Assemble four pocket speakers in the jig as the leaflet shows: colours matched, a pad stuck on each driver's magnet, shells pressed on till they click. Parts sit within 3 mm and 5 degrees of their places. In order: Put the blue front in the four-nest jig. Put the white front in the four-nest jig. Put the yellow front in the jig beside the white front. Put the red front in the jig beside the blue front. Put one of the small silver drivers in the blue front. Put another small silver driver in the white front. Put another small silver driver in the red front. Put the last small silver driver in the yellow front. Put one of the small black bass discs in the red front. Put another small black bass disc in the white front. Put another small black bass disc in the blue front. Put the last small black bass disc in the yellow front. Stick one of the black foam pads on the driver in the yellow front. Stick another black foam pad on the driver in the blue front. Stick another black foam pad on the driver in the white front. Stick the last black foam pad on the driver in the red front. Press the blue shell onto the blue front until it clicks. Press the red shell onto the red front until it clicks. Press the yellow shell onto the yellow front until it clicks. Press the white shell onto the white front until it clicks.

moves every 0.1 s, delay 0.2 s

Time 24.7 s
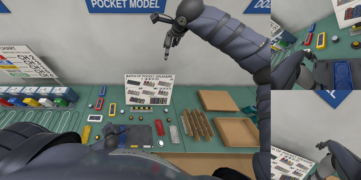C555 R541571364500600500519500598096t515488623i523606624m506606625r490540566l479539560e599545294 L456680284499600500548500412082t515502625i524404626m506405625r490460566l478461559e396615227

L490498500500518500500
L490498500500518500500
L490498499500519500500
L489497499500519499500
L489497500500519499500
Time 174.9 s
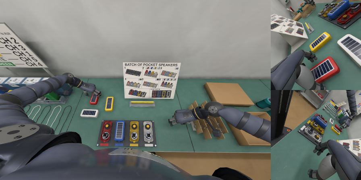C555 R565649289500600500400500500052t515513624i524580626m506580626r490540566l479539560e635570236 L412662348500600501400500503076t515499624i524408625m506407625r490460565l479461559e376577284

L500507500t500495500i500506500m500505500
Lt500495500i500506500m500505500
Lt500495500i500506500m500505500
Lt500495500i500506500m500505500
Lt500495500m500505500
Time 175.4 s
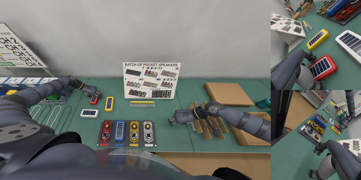C555 R565649289500600500400500500052t515513624i524580626m506580626r490540566l479539560e635570236 L412667348500600501400500503059t515491624i524418625m506416625r490460565l479461559e378580285

Lt500501500i500499500m500505500
Li500499500m500505500
Lt501492500i500504500m500502500
Lt502477497i499511499m500508498r500499498l500500498
Lt503464493i499517498m500513496r500500497
Lt503463491i498518497m500516495l501500497
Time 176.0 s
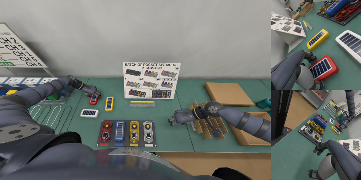C555 R565649289500600500400500500052t515513624i524580626m506580626r490540566l479539560e635570236 L412666348500600501400500503054t515490624i524421625m506420625r490460565l479461559e378580284

L500498500t503462491i498520497m500518495r500500497
L500490500i498520496r500500497l501499497
L501481499m499518495
L505472491r500500497l500500498
L511468481t503462490l500500498
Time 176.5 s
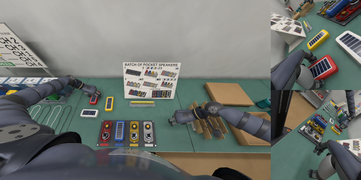C555 R565649289500600500400500500052t515513624i524580626m506580626r490540566l479539560e635570236 L412664348500600501400500503052t515488624i524421625m507421625r490460561l479460555e376578283

L517475469
L522486460r500499498l500499498
L525495455499499500500
L525499455
L525500455r499499499l500499499
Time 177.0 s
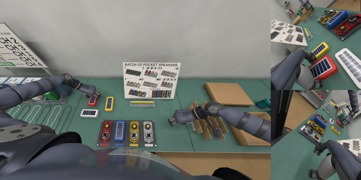C555 R565649289500600500400500500052t515513624i524580626m506580626r490540566l479539560e635570236 L419652336499600501400499503051t515488624i524421625m506421625r491460558l479460553e369568275

L525500455500500499500
L526500454
L526500454t502462490r500498499
L526500455500499499500
L525500456
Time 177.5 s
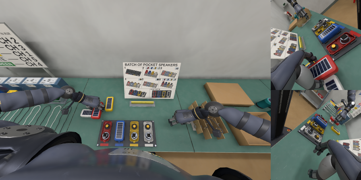C555 R565649289500600500400500500052t515513624i524580626m506580626r490540566l479539560e635570236 L434652308499600501400499502051t515488624i524421625m506421625r490459556l478459551e365557267

L524501456
L523502459499500500500
L519504468
L513506478
L506504489
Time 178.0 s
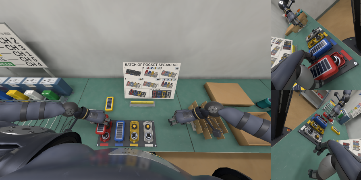C555 R565649289500600500400500500052t515513624i524580626m506580626r490540566l479539560e635570236 L447653286500600500400500501051t514488624i524421625m506421625r490457556l478459551e365557265

hold
L500500500
hold
L500501500
L501505500500498500500
L501509500
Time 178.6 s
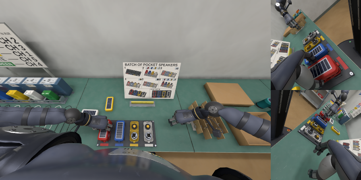C555 R565649289500600500400500500052t515513624i524580626m506580626r490540566l479539560e635570236 L450654281500600500400500501051t514488624i524421625m506421625r490457556l478459551e365559265

L501510500500498500500
L500509500
L500508500
L500507500
L500506500t504462490
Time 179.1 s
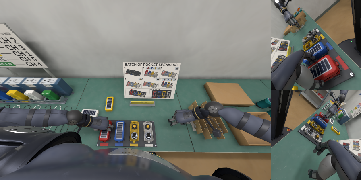C555 R565649289500600500400500500052t515513624i524580626m506580626r490540566l479539560e635570236 L450658281500600500400500498051t514488624i524421625m506421625r490457556l478459551e365562266

L500506500
L500507500
L499509500
L499511500500500500500
L499513500
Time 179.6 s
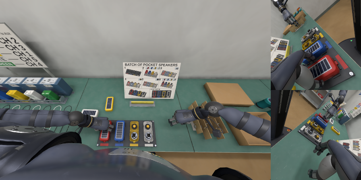C555 R565649289500600500400500500052t515513624i524580626m506580626r490540566l479539560e635570236 L450661282500600500400500498051t514488624i524422625m506422625r490457556l478459551e366565267

hold
hold
L498511500
hold
hold
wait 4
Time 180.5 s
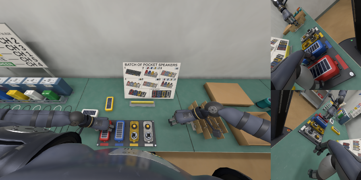C555 R565649289499600500400499500052t515513624i524580626m506580626r490540566l479539560e635570237 L450662282500600501400500498051t514490624i523423625m506423624r490457556l478459551e366565267

hold
L498506500t502477497i499510499m500509498
L498502500t500498500i500501500m500501500
L498501500t500502500i500499500m500499500
L498499500t500503500i500498500m500498500
L499498499t500503500i500497500m500497500
L499496500t500505500i500493500m500493500r500501502l500501501
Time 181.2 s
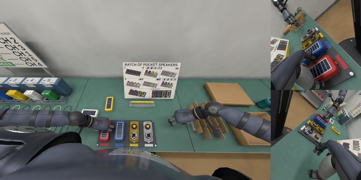C555 R565649289500600500400500500052t515513624i524580626m506580626r490540566l479539560e635570236 L450661281500600500400500498056t514492624i524421625m506420624r490457556l478459551e366564266

L499487504t501511500i500485501m500485501r500502504l500501503
L500480511t501509500m500487501l500501503
L499483528t501505500i500492500r500501506l501501505
L496490544500499500500
L496495554t500499500r500500504l500500503
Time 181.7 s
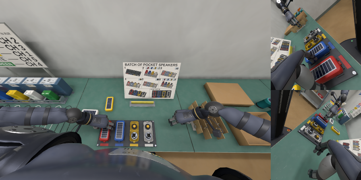C555 R565649289500600500400500500052t515513624i524580626m506580626r490540566l479539560e635570236 L449655287500600500400500498082t515503624i524405626m506405625r490459560l478460555e365560266

L496498556500499500500l500500502e507514516
L497499556500499500500r500500502l500500502
L496500556500498500500
L496504553
L496508549r500501501
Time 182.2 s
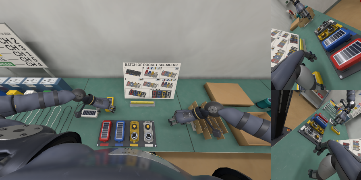C555 R565649289500600500400500500052t515513624i524580626m506580626r490540566l479539560e635570236 L447653317500600500400500496082t515502624i524405625m506405625r490459565l478460559e369569274

L497514536501499500500
L498518520
L499513508
hold
Ll500501501
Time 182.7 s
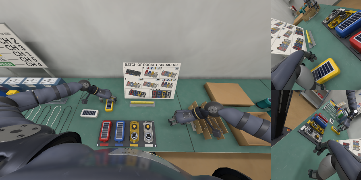C555 R565649289500600500400500500052t515513624i524580626m506580626r490540566l479539560e635570236 L446660333501600500400501495082t515502624i524405625m506405625r490460566l478460559e375578281

hold
L500502499t500495500i500504500m500504500
L500508499t500494500i500505500m500505500
L501515499500500501500t500494500i500505500m500505500
L501516499t500494500i500505500m500505500
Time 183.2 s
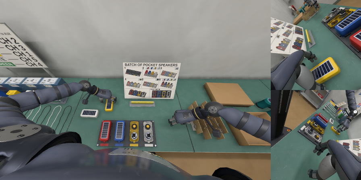C555 R565649289500600500400500500052t515513624i524580626m506580626r490540566l479539560e635570236 L446661333500600500400500495075t515498624i524408625m506408625r490460566l478461560e375579281

L500513499t500495500i500505500m500505500
L500507500t500495500i500505500m500505500
Lt500495500i500505500m500505500
Lt500495500i500505500m500505500
Lt500495500i500505500m500505500
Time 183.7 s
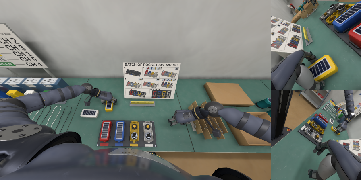C555 R565649289500600500400500500052t515513624i524580626m506580626r490540566l479539560e635570236 L446667333499600500400499495060t515490624i524416625m506415625r490460566l478461560e377582282

Lt500501500i500505500m500505500
Lt500494500i500503500m500503500l501500499
Lt501479497i499508499m500508498r500499498l501499498
Lt502465493i499514498m500513496r500500497l501500497
Lt503463491i499517497m500516495r500500497l501500497
Lt503463490i499519497m500519495r500500497l501500497
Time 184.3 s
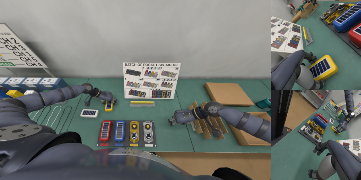C555 R565649289500600500400500500052t515513624i524580626m506580626r490540566l479539560e635570236 L446667333499600500400499495054t515488624i524419625m506419626r490460566l479461559e377582282

Lr500500497
Li498519497r500500497l500500498
Lr500500497l500500498
L500498500
L500489500r500499497l500499498
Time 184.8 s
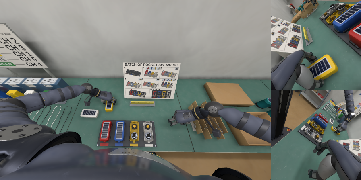C555 R565649289500600500400500500052t515513624i524580626m506580626r490540566l479539560e635570236 L446667333499600500400499495052t515486624i524420625m507419625r491460560l479461555e377582282

L501478498
L509470490
L519468480500501500500r499499499l500499499
L530477470
L537489463499501500500e500498502
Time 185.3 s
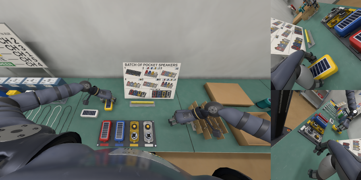C555 R565649289500600500400500500052t515513624i524580626m506580626r490540566l479539560e635570236 L449657330499600500400499495052t515486624i524419625m507419625r491459557l479460552e374576280

L539497460499501499500r500499499l500499499
L539499460500502499500
L540500459
L540500459500501500500
L539500459500501500500
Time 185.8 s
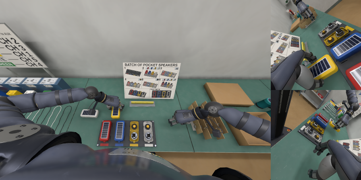C555 R565649289500600500400500500052t515513624i524580626m506580626r490540566l479539560e635570236 L466653312500600500400500497052t515486624i524419625m507419625r490458556l478458551e375578281

L539500460
L539500461500501499500
L537501463500502499500
L529504470
L520506479
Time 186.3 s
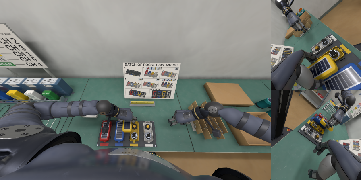C555 R565649289500600500400500500052t515513624i524580626m506580626r490540566l479539560e635570236 L488653291500600500400500499052t515486624i524419625m507419625r490458556l478458551e385594284

L510505489
hold
hold
hold
hold
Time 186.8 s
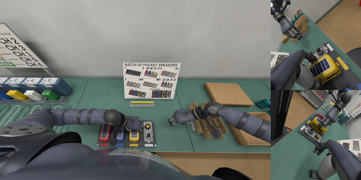C555 R565649289500600500400500500052t515513624i524580626m506580626r490540566l479539560e635570236 L497655281500600500400500500052t515486624i524419625m507419625r490458556l478458551e393605283

L500504500500500501500
L499508500499499501500
L499510500
L500509501
L500508500
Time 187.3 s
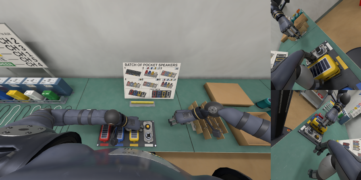C555 R565649289500600500400500500052t515513624i524580626m506580626r490540566l479539560e635570236 L497657281499600499400499499052t515486624i524419625m507419625r490458556l478458551e393605282

L500507500
L500507500t504463490m499519495r500499500
L500507500
L500507500
L499508500
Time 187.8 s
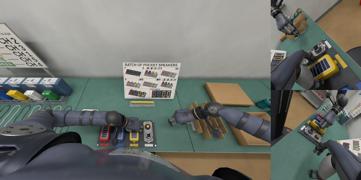C555 R565649289500600500400500500052t515513624i524580626m506580626r490540566l479539560e635570236 L497661281500600499400500499052t515486624i524420625m506419625r490458556l478458551e394606281

L499511500
L499513500
hold
hold
hold
hold
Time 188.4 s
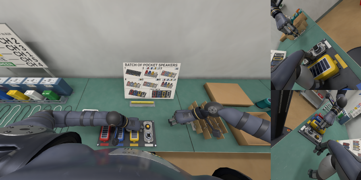C555 R565650289500600500400500500052t515513624i524580626m506580626r490540566l479539560e635570237 L497662282500600500400500500051t515487624i523421625m506421624r490457556l478458551e394606281

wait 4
L498506500t501480497i499509499m500509498
L498502500t500499500i500501500m500501500
L499500500t500502500i500499500m500499500
L499499500t500503500i500498500m500498500
L499498500t500503500i500497500m500497500
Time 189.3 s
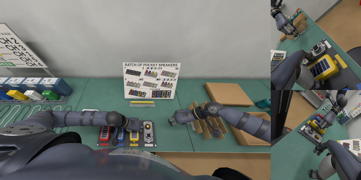C555 R565649289500600500400500500052t515513624i524580626m506580626r490540566l479539560e635570236 L497662281500600500400500500053t515488624i523420625m506420625r490457556l478458551e394606281

L498495501t500508500i500492500m500492500r500501502l500501501
L497487502501501500500t500513500i500486500m500485500r500503503l501503503
L493480503500504500500t500510500i500489500m500489500r500502506l500501504
L482483506500510500500t500505500r500501504l500501503
L471490510500516500500r500500503l500499504
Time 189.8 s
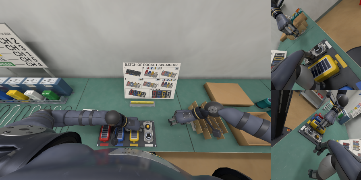C555 R565649289500600500400500500052t515513624i524580626m506580626r490540566l479539560e635570236 L496659282499600500400499500072t515497624i523410625m506410625r490459558l478459552e393605282

L466495513500518500500t500499500r500500502l501501504
L465498513499518500500r500500502l501501504
L465500513499519500500r500500502
L466501513500519500500r500500502
L466500513500519500500r500500502
